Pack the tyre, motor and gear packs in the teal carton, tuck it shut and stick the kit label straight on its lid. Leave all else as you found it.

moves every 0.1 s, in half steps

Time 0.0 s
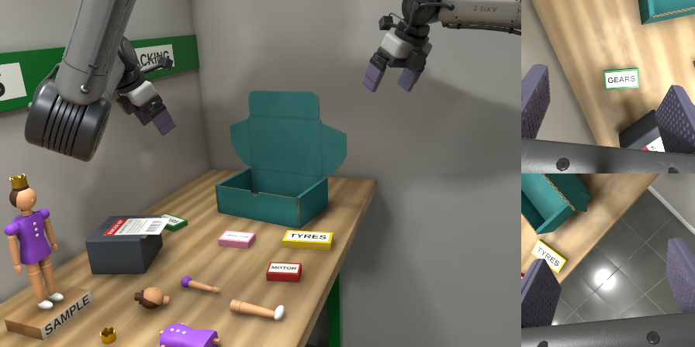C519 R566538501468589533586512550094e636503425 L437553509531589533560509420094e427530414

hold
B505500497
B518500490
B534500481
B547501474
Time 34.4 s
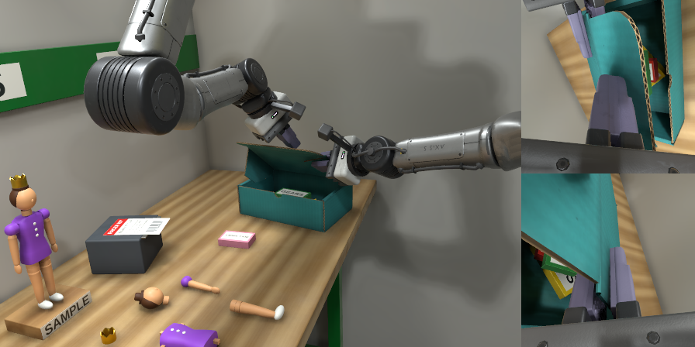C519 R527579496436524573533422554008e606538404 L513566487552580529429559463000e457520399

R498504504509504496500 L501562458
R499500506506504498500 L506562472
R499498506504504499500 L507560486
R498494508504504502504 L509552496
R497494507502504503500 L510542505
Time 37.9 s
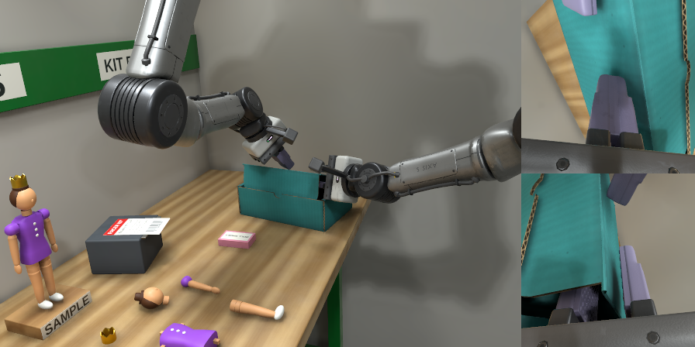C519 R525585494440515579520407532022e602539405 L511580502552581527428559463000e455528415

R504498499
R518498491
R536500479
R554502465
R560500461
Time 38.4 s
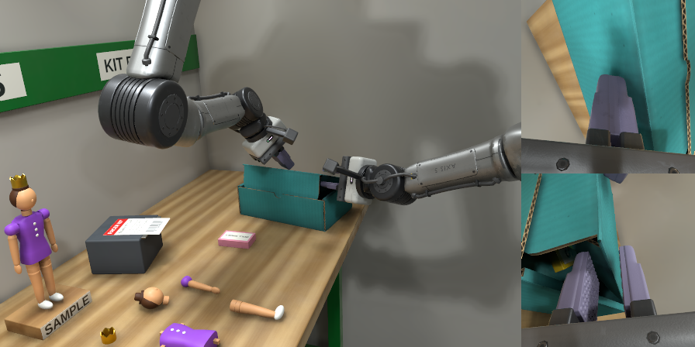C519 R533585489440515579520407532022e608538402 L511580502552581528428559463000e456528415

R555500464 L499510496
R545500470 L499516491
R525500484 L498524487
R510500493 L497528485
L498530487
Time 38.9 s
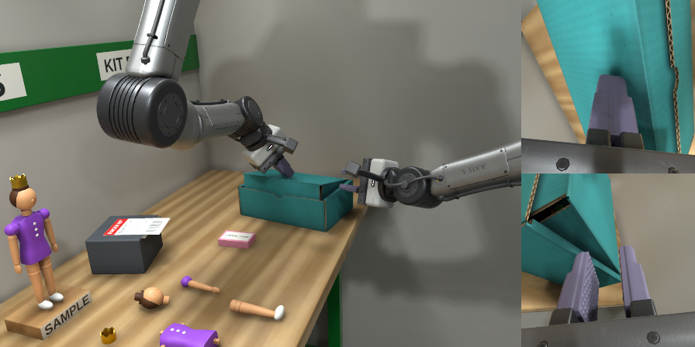C519 R541585484440514579520407532022e617536397 L510585500552581528428559463000e455528414

L498532489
L501530490
L501526490
L502522492
L501518494
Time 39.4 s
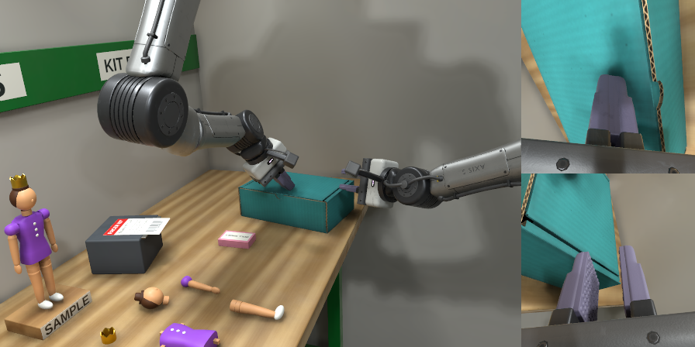C519 R541585484440514579520407532022e617536397 L510592498552581528428559463000e456528414

L501512497
L502508499
L500506500
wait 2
L500484500
L502460499
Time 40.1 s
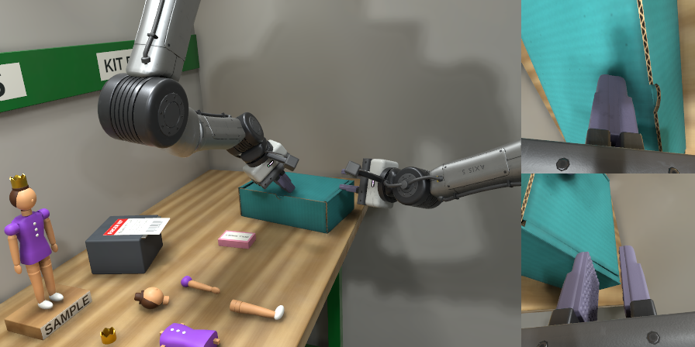C519 R541585484440514579520407532022e617536397 L510592497552581528428559463000e456528414

L500432500
L500422500
L497426499499502503500
L492444495502502506500
L476478482504502521500
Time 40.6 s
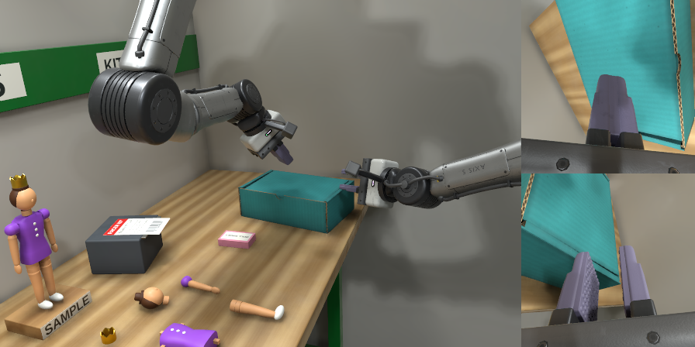C519 R541585484440514579520407532022e617536397 L509575497551582527427557463000e454525410

L459510467506504539510
L445528457509506554507
L438532452509508566509
L438530452505508570500
L442526455502510573514
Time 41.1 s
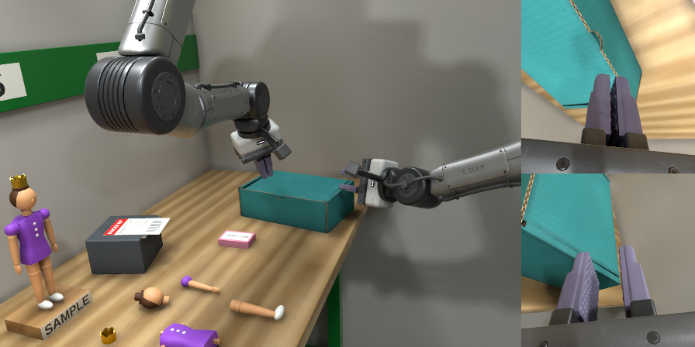C519 R541585484440514579520407532022e617536397 L496580486508595531406518471004e459520399

L443522456498510573500
L441520457495510573506
L443520456489508571500
L443518456488506573505e522504500
L444518455485504572500e514510510
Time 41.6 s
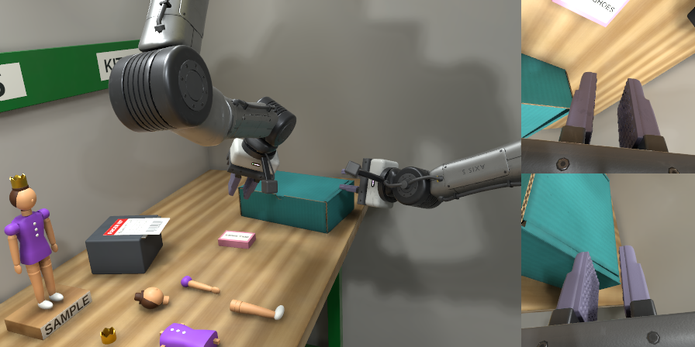C519 R541585484440514579520407532022e617536397 L481585475451583527413455480023e468519394

L443516456481504570500
L443516453477502570500
L444516451476498569500
L443518446475496564500
L439518444475494557503
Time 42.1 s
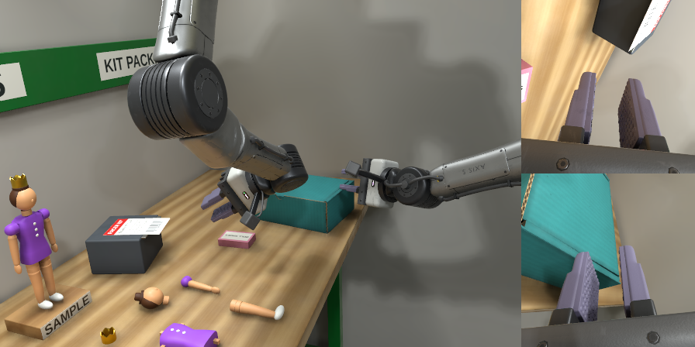C519 R541585484440514579520407532022e617536397 L466590462411543515456411495023e472523398

L444518458481494541500
L453516476490496521500
L472508490495498508500
hold
hold
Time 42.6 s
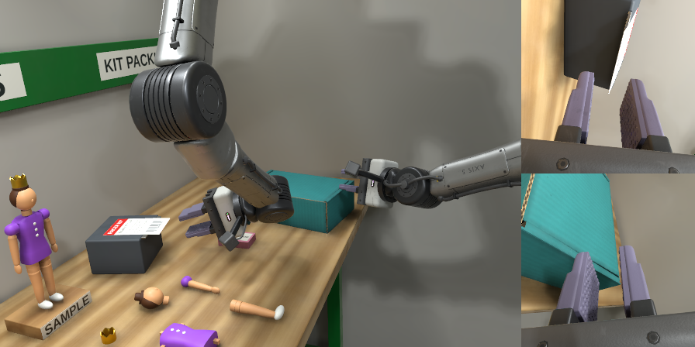C519 R541585484440514579520407532022e617536397 L456593456404526509475403503026e472524400

hold
hold
hold
hold
L482504502
L463506505
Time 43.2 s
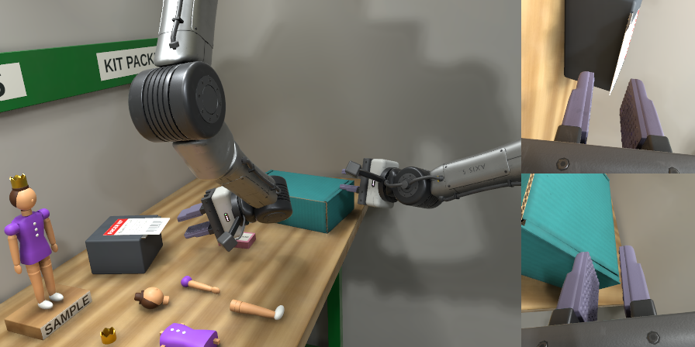C519 R541585484440514579520407532022e617536397 L455593456404526509474403502026e471524400

L450504504
L450502504500500500473
L456502502
L462500504
L476500504
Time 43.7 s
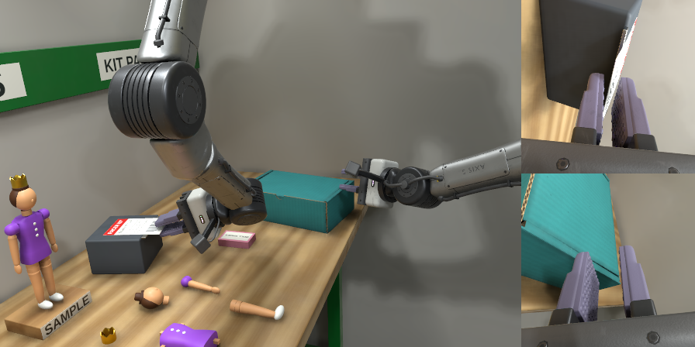C519 R541585484440514579520407532022e617536397 L442594457404526509474403502007e465523401

hold
L500500500
hold
hold
hold
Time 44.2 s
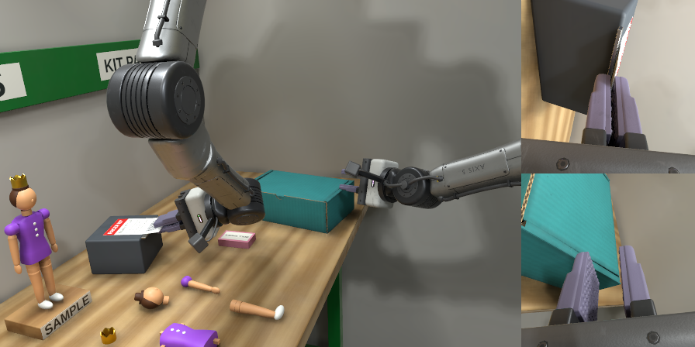C519 R541585484440514579520407532022e617536397 L442593457403524509476403502002e464523401

hold
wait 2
L504488509499504496500e486494497
L509468518499508496500
L521442536499520496500
L529422548499528498500
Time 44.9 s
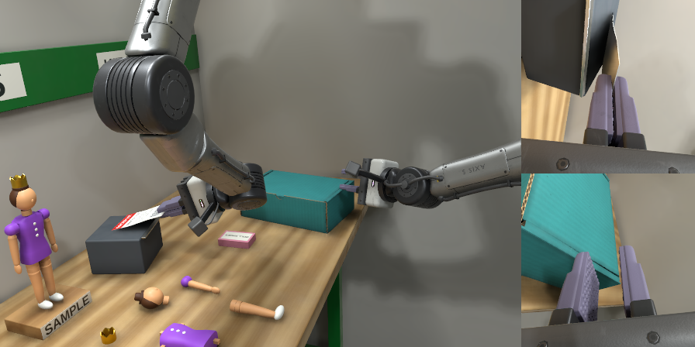C519 R541585484440514579520407532022e617536397 L445584462405526518474404505000e461520399

L536414551500536500500
L542416554501542502500
L552422557501548502500
L557428558501552502500e442478507
L562440555500554500500e440482518
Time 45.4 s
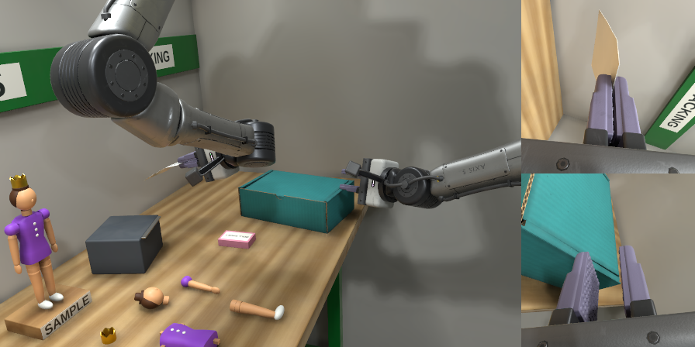C519 R541585484440514579520407532022e617536397 L457564476420526553478403514000e450514396

L564452551500556500500
L567462547501556502500
L567470544501556502500
L568478542500554500500
L568484539500554500500
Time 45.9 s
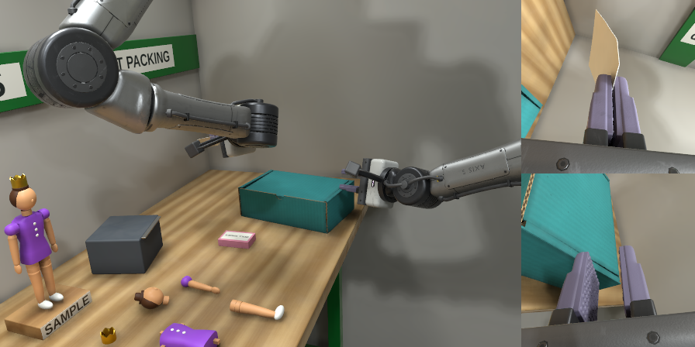C519 R541585484440514579520407532022e617536397 L475556488454526585488403523000e436511403

L569488536500554500500
L569494536500554500500
L568500534500556500500e454502568
L569506532500556500500e456502575
L566514528500556500500e462504577
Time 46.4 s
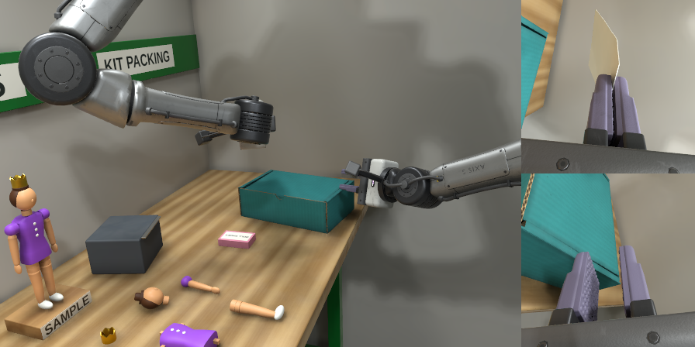C519 R541585484440514579520407532022e617536397 L493555497500526597500403526000e425511419

L566522524500554500500e469504577
L564532521500554500500
L563542519499554498500
L555562514499550498500
L544574509500544500500
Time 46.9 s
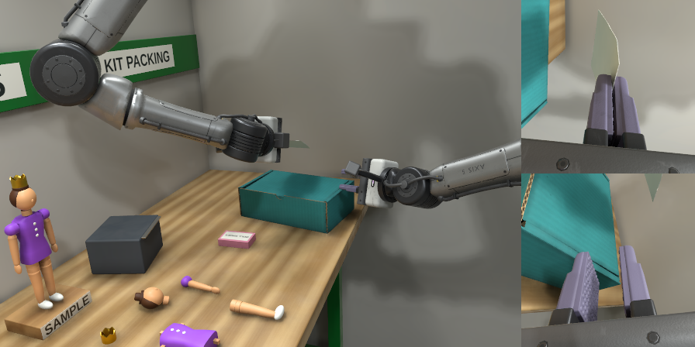C519 R541585484440514579520407532022e617536397 L508567501544526586512403523000e420514439

L527570504500528500500
L511554502498514501500
L504532499
L502512499500502500500
hold
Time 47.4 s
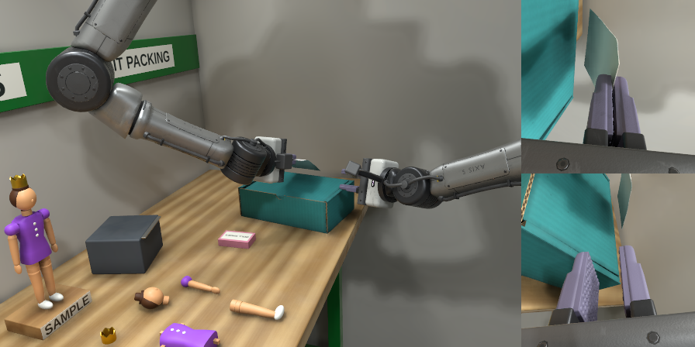C519 R541585484440514579520407532022e617536397 L511576501552525581514403521000e423517445

hold
R496498505498494487500 L500512500
R492498510494486473495 L499526498
R485498517491476458500 L499534498
R479496523489468450489e494502520 L497536495
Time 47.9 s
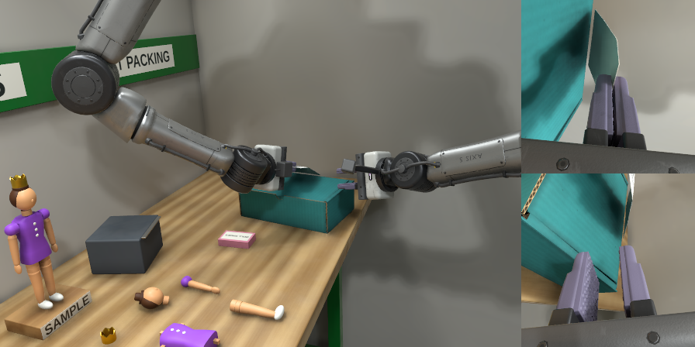C519 R539584487436531570495407537022e617536397 L511581501552525581514403521000e425519446

R474496529488462446500 L495534492
R469498532488458448486 L492534491
R468500538489454450500 L492532491
R465502545488452453494 L495528492
R462504548488450456500 L497516495
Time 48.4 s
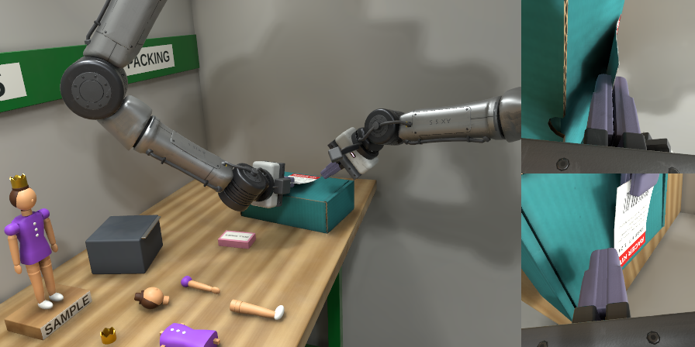C519 R530584496437566540441425532000e616533418 L509589499552525581514403521000e428521447

R457504552485448459500
R453502560486446464500e445444650
R451500563486448468500e420442634
R457500555487460477500
R468504542490472485500
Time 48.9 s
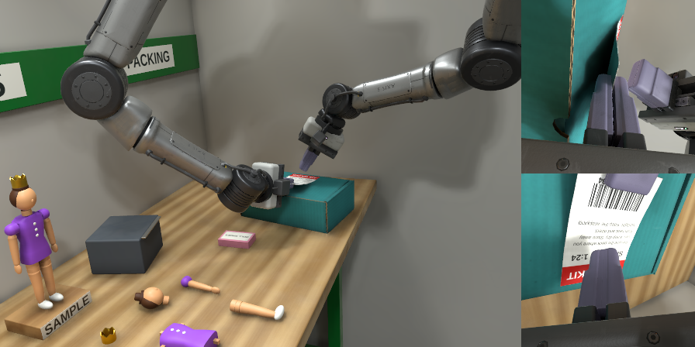C519 R519585511448585506415448507000e601520453 L509590499552525581514403521000e428521446

R484518523495486492500 L502502499
R493530507
R498538501500500500500
R500536500
R500520500
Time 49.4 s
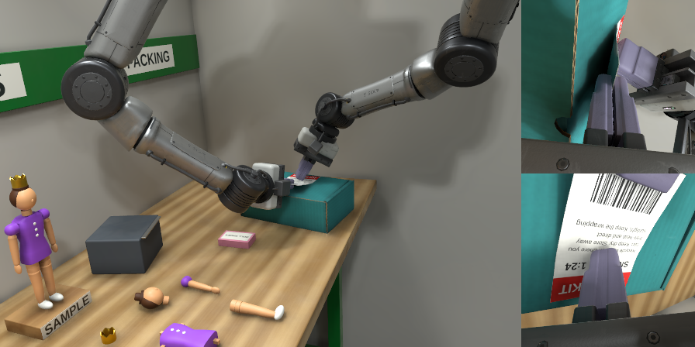C519 R517592513450586502414450504000e590518457 L509590499552526581514403521000e428521447

hold
R502508499
hold
L500498500500500500514
hold
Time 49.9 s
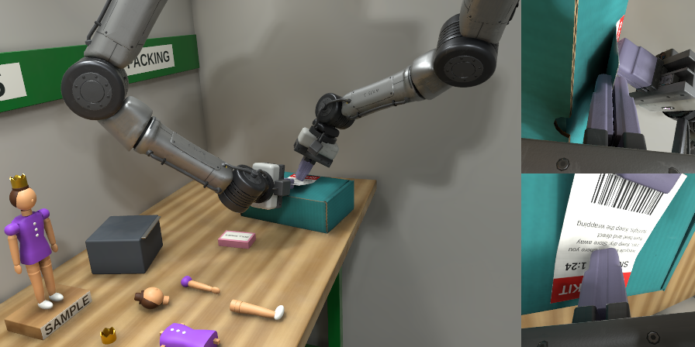C519 R517592513450586502414450504000e590518457 L509590499552526581514403522000e428521446

hold
L499500498
hold
hold
L499500498
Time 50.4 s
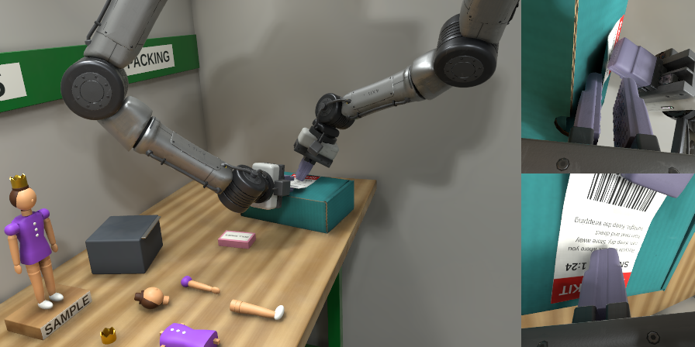C519 R517592513450586502414450504000e590518457 L509590499552526581514403522014e428521446

L492496488
R500506500 L484492475
L477490465
L476492463
L479504468
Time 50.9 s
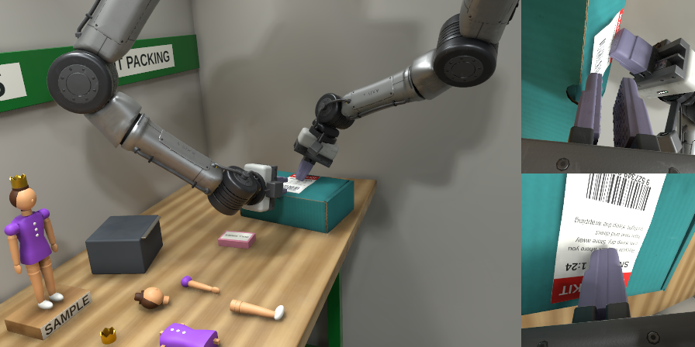C519 R517592513450586502414450504000e590518457 L505588491552526581514403522014e424518444

R499506498 L484516475
R491506487 L492528488
R484506475500500500500 L499532498
R478508462 L501522502
R475510454 L501510502
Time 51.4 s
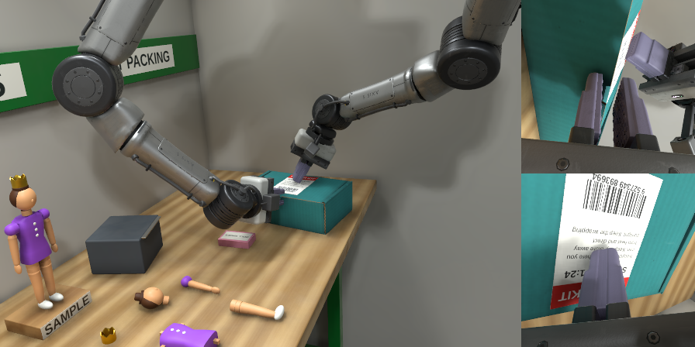C519 R514592509450587504413450504000e591519456 L503594489552525581514403521014e426520444

R470510450
R467510450
R468510451
R470510450
R471510452
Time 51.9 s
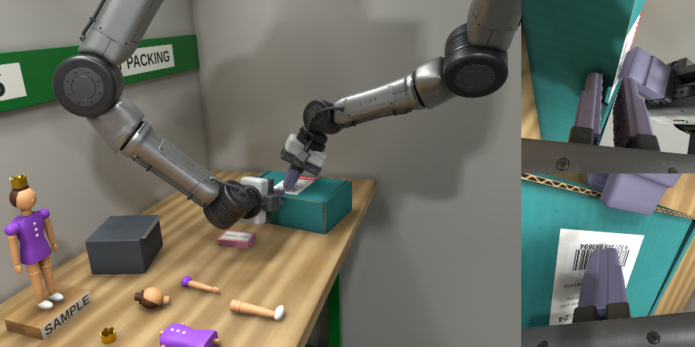C519 R508592500450587505413450504000e592522452 L503594489552526581514403522014e426520443

R474508457
R479508468
hold
R493508490
hold
R495504492 L500500500
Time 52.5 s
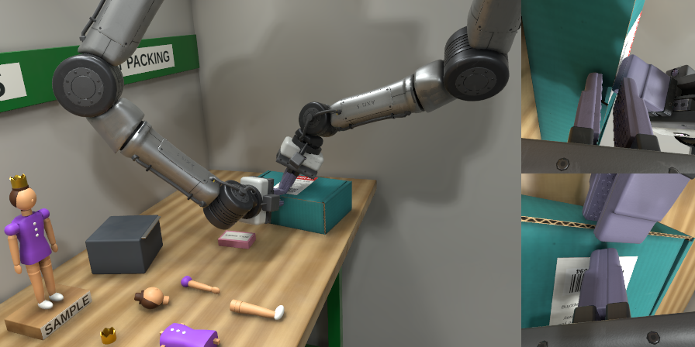C519 R506593496450587504413450504000e591523450 L503594489552526581514403522014e426520443

R495490492e501504494 L492494488
R496470491498498501510 L481486472500500500515
R508446495498500501506 L469474453
R522430500500500500540 L466460444500500500540
R532426501500500500540 L466450444500500500540
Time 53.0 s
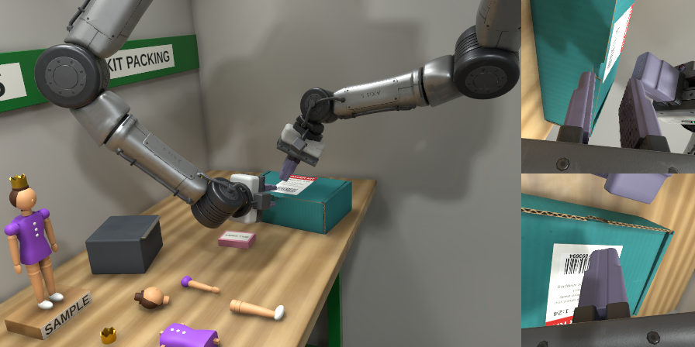C519 R508583495450587503413450504000e597522451 L498589481552526581514403522029e421515440

R535428499498500501540 L466446448500500500540
R537428498498500501540 L474450460500500500540
R536430500500500500540 L481462472502500499540
R529444500500500500540e535486503 L491480487502500499538
R521460499500500500540e524492501
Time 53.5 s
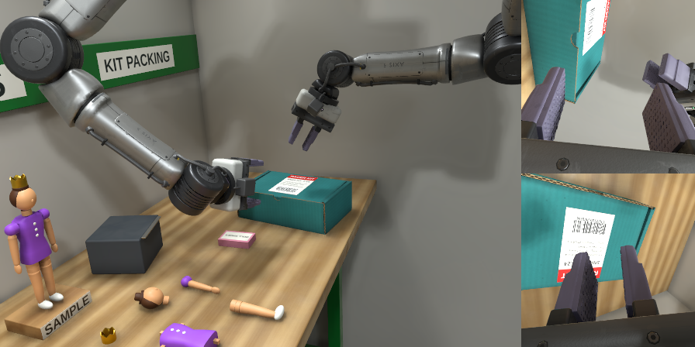C519 R516565495450587503414450504029e610518453 L491578471552526581514403522074e413505437

R511478498500500500540e513496501
R504492499500500500540e504498502 L500500500
R500500500498500501540
R498502501500498500538
R500502500
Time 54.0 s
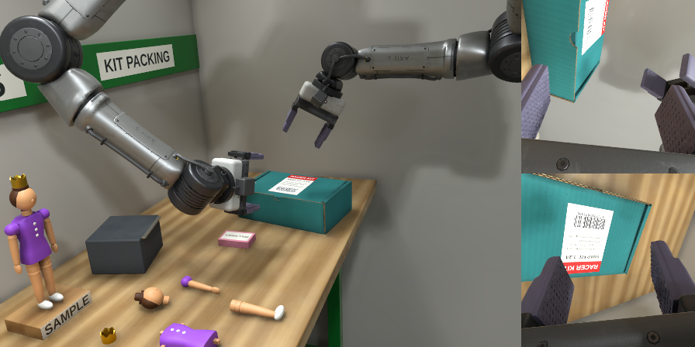C519 R518562494450587503414450504074e612517453 L491578471552526581514403522094e413505437

R500500500500500500500
hold
hold
R497510509
R491522527
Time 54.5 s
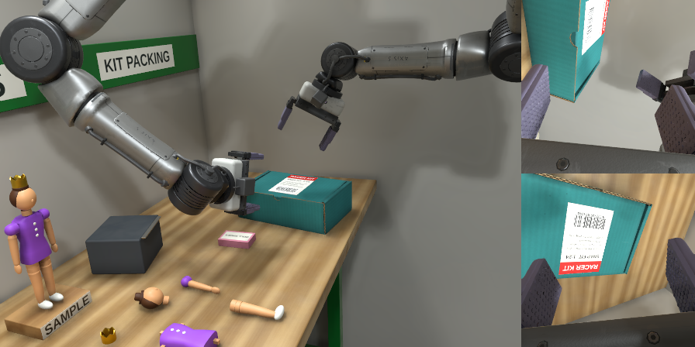C519 R518563495450587503414450504094e612517453 L492578471552526581514403522094e413505437

R485536546
R482546560
R481556563
R482560560
R486560545
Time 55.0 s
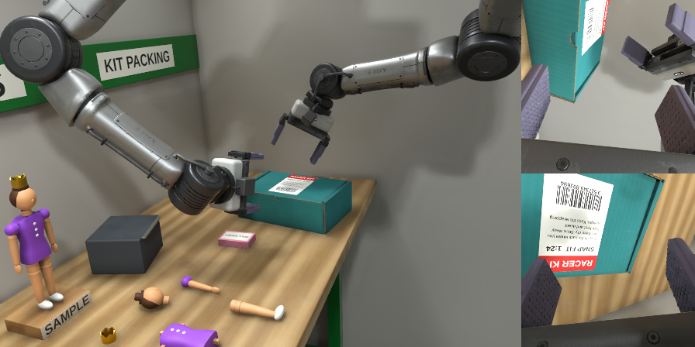C519 R513575509450586502414450504094e598516458 L491578471552526581514403521094e413505437

R491554527
R498548511
R499540503
R500526500
R500510500
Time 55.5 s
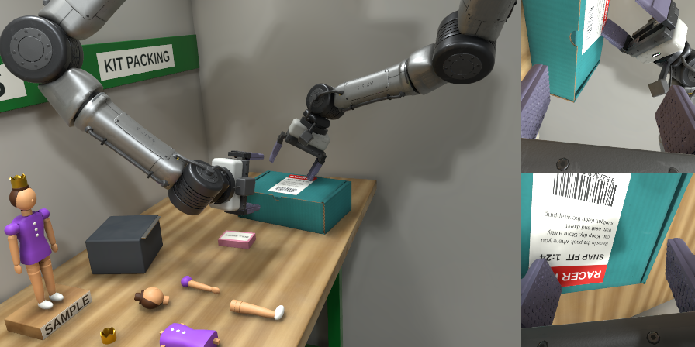C519 R512586513450587502414450504093e590517458 L492578471552526581514403522094e413505437

hold
hold
R502484499
R504460499
R516432499e547492505
